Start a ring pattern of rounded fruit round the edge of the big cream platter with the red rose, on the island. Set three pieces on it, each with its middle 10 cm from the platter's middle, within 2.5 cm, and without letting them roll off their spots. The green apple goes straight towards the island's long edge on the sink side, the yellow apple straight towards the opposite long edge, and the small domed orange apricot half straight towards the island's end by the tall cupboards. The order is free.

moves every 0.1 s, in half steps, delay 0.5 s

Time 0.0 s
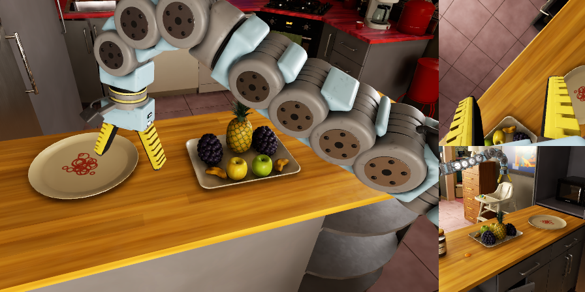C536 R455596368490599494403492524092e514540352

hold
B502500496
B508500486
B517500472
B526501459
B533502448
B538502439
B542505432
B544508428
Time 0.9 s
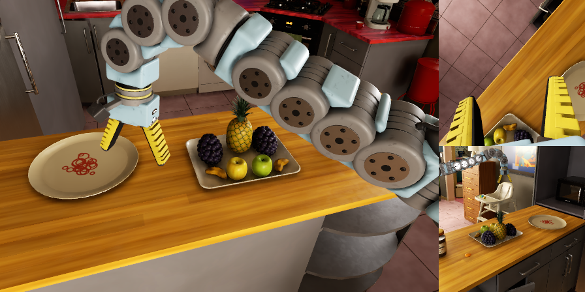C536 R458597378490599495404492528092e517540360

B544510427
B543512429
B539514434
B534514441
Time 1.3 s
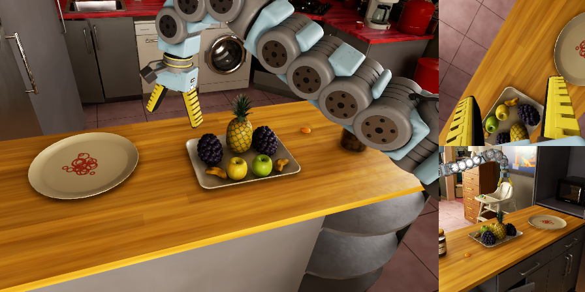C536 R478597421489599496411492545092e532541392

B527513450
B520511461
B514507474
B507504487
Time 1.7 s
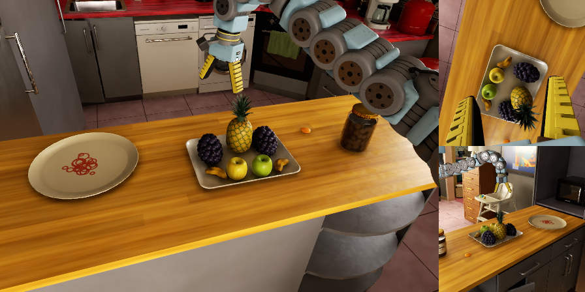C536 R507596465489599499423492563092e553540426

hold
hold
hold
hold
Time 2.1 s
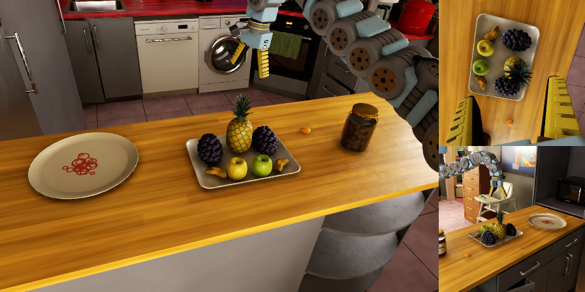C536 R525596486489599500431492572092e567540442

R517512508503510506500
R534522514506520513500
R544524515506524517500
R540526513504526518500
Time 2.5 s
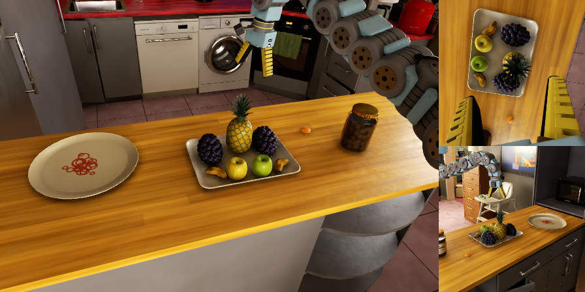C536 R526596487489599500432492573092e567540442

R542528517504528518500
R545524519504528520500e585522488
R546524517504530520500
R557522519505534522500
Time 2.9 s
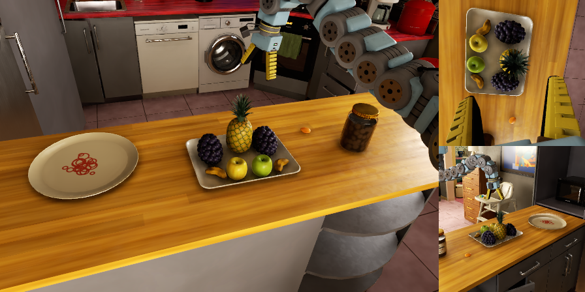C536 R532600489481598505442485580092e576553442

R548518514503532522500
R545516519503532522500
R545516519502532520500
R542520515502532520500
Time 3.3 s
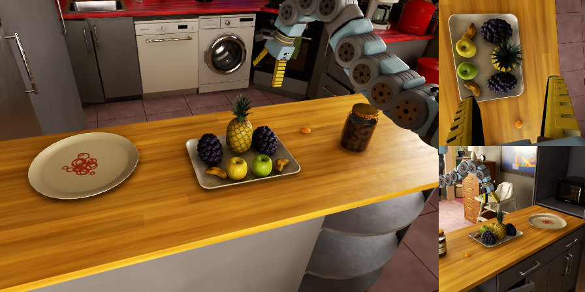C536 R541606493471595514463476590092e590563440

R538518516502530520500
R538518516502530518500e487550473
R538522518502530516500e467556478
R536528516502530518500e464562482
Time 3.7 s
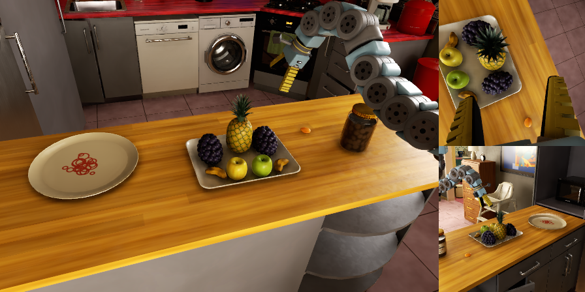C536 R552609497461589524490470595092e598575434

R542534515502532518500e470566485
R542536513502532518500e482566488
R540536515502532516500
R538538516502532516500
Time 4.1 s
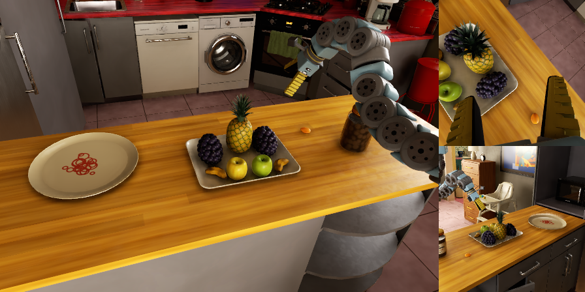C536 R560613500455582535517469594092e596587428

R540538515502532518500
R540542515502532518500
R540546515502534518500
R540546517504534518500
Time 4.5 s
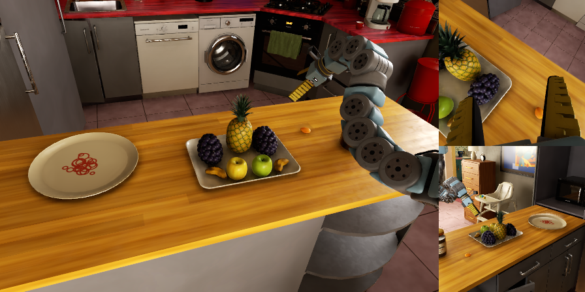C536 R570621504454575547543472586092e593601424

R540552515502534518500
R540552515502534518500
R540554515504534518500
R540558515502532518500
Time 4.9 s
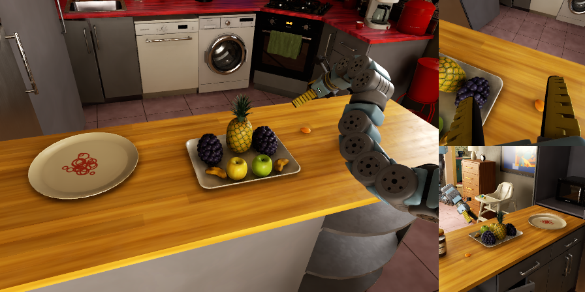C536 R579630508457568560567479572092e593611419

R538556514502532516500
R534550512504528514500
R525540509503522510500
R515520506501512506500
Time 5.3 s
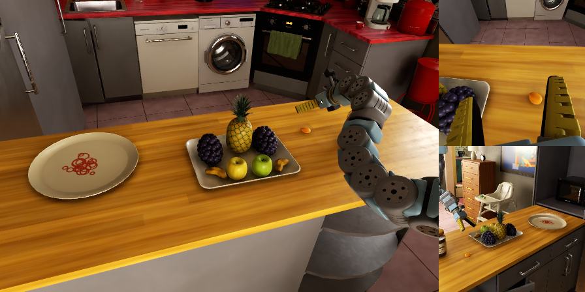C536 R588642511464561571585490552092e593620414

R504506503500504502500
R500502500
hold
hold
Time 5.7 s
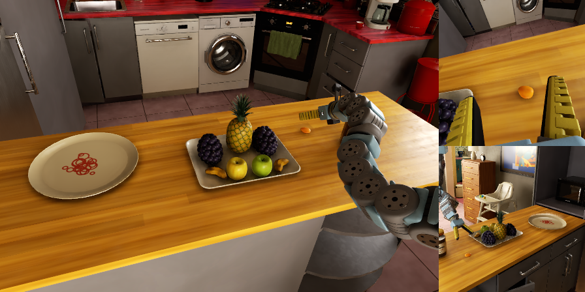C536 R595653514473557578594499534092e594628410

hold
R498520520500500500470
R497542539
R498550547
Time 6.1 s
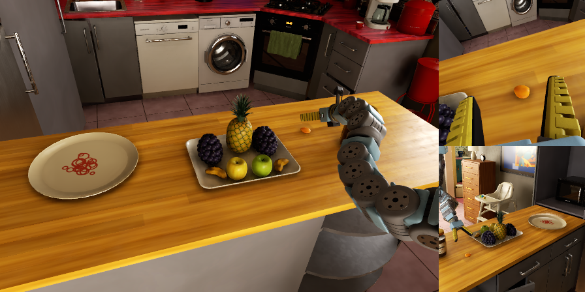C536 R596653514474556578595500532092e594628410

R494554547502500500500
R495556543
R498552532
R497544523
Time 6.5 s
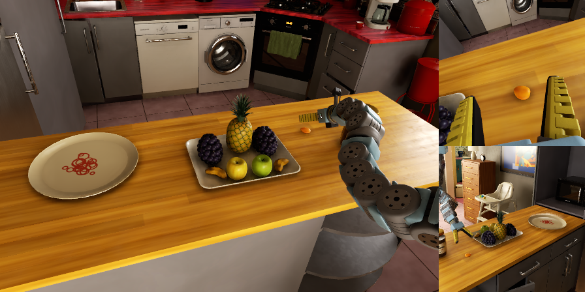C536 R596658518474557578595500532079e598630413

R497534512
R499516506
hold
hold
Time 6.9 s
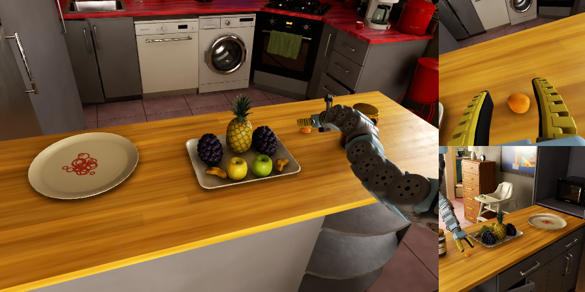C536 R594670527474557578595500531062e608632419

hold
R500500502
R500504502
R502508500
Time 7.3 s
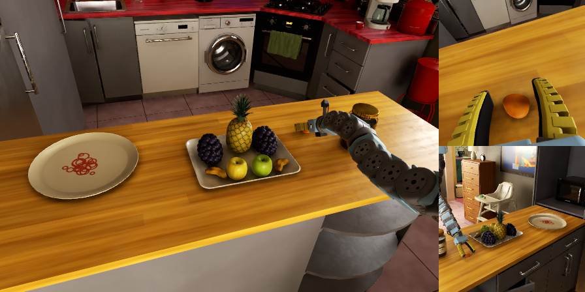C536 R594675529474556578595500532062e611633421

R502512500
R502512500
R500512500
R498514498
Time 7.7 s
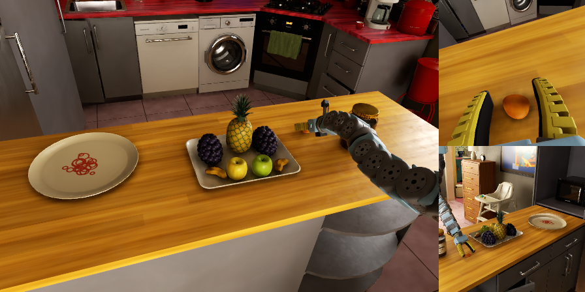C536 R594676529474556578595500531062e611633421

R500512500
R500500500
hold
hold
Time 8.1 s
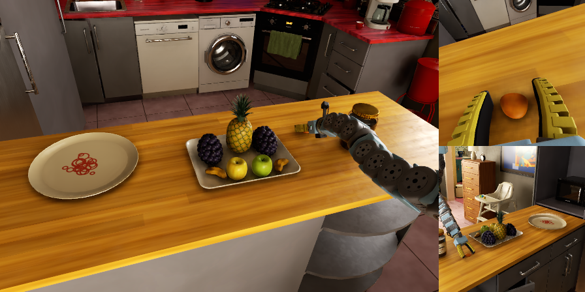C536 R595678529474556579595500531062e612633422

hold
hold
hold
hold
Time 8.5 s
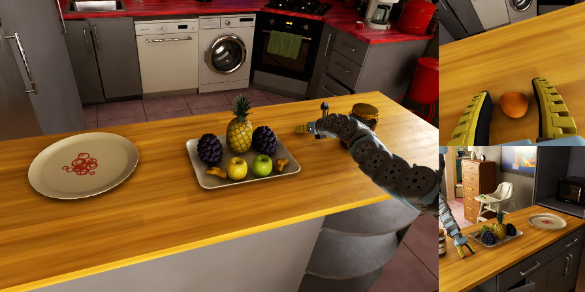C536 R594678529474556579595500531062e612633422

R500498498500500500472
hold
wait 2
R500500500500500500494
hold
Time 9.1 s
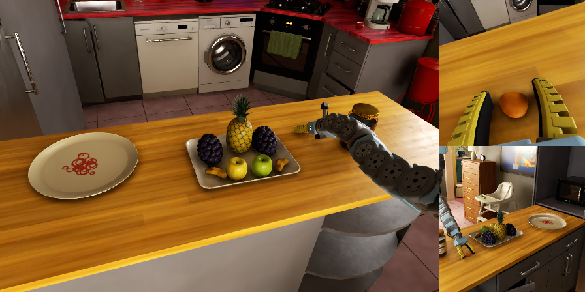C536 R595678529474556579595500531061e612634422

hold
hold
R500494500
R500458496500500500508e488484497
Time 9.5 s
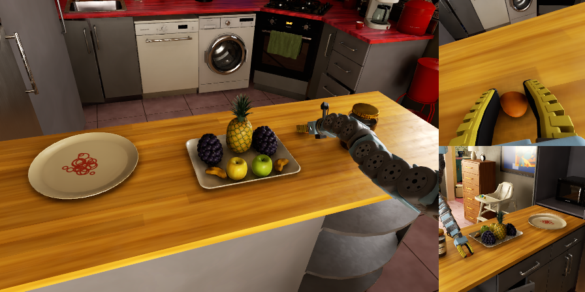C536 R594678529474556579595500531038e612634421

R501420492
R503394490
R501380488500500500506
R503372490
R499370488
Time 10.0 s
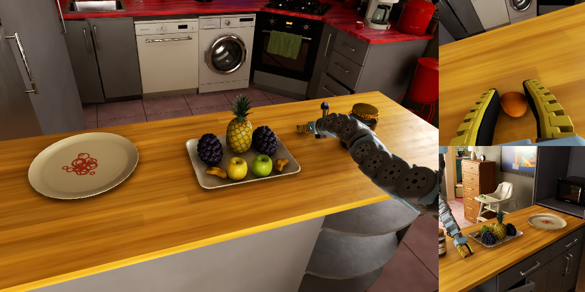C536 R594676529474556578595500532037e611632421

R499374488
R499378490498502500500
R501378490
R497378488500500500500
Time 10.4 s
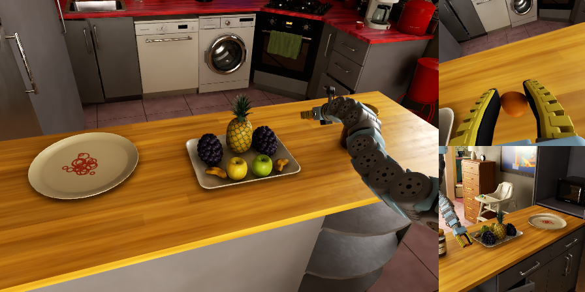C536 R595652526474556579595500532038e602623419

R497398490
R498444496e500482520
hold
hold
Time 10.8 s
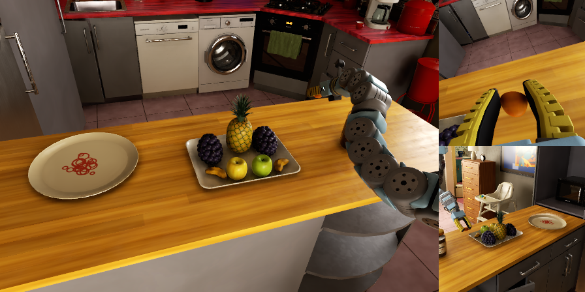C536 R595625523474557578595500531038e598608421

hold
B500501502
B502502507
B506503515
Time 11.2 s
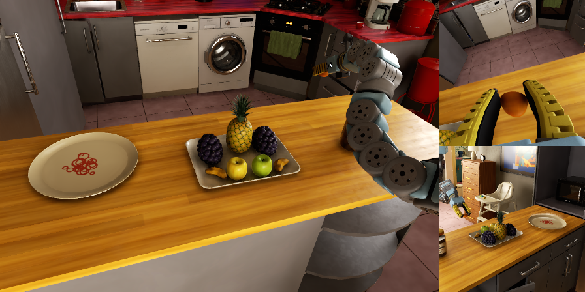C536 R594608521474557578595500531038e597602424

B509505523
B512507532
B515509540
B518511547
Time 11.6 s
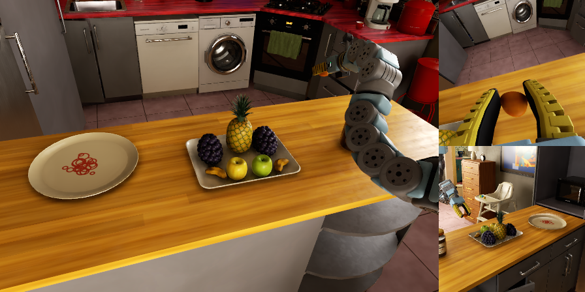C536 R593609521474556578595500532038e596602424

B522511554
B526511559
B529512565
B532512570
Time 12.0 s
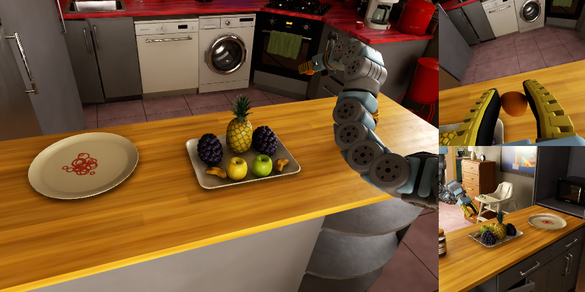C536 R574609525468556576592500539038e583602429

B535511574
B537509577
B539506579
B540504580
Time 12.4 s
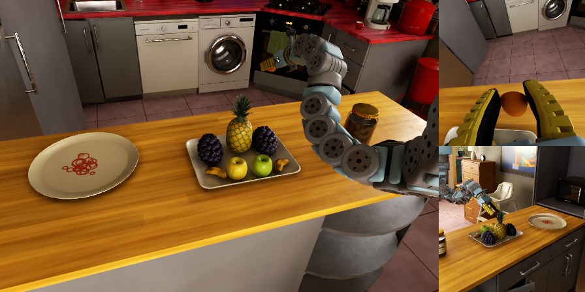C536 R534609528455556569584500554038e558602435

B541503580
B540500580
B539497579
B538495577
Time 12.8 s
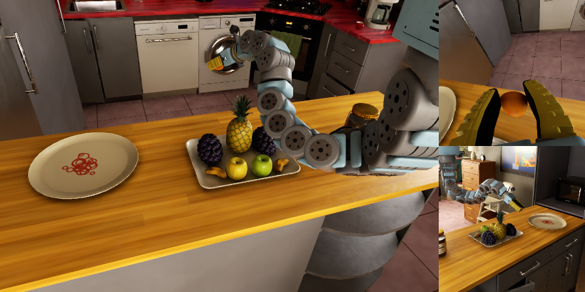C536 R482608524440556557569500572038e527602439

B536493574
B532492570
B529491565
B526490560
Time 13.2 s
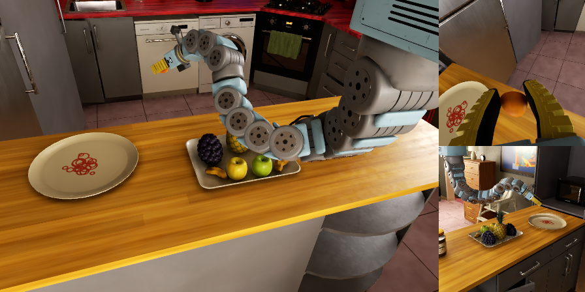C536 R434608508428556541549500587038e498602438

B522490554
B519491547
B515492539
B512493532
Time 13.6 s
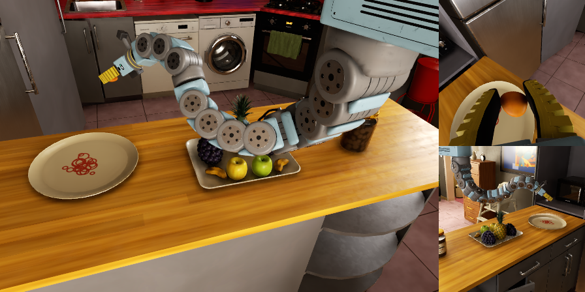C536 R398608485421556524529500596038e477602431

B509494524
B505496516
B502499507
hold
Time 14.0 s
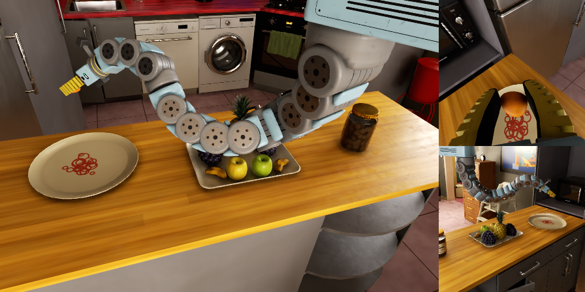C536 R378608464418556511513500599038e466602424

hold
hold
hold
R495530498
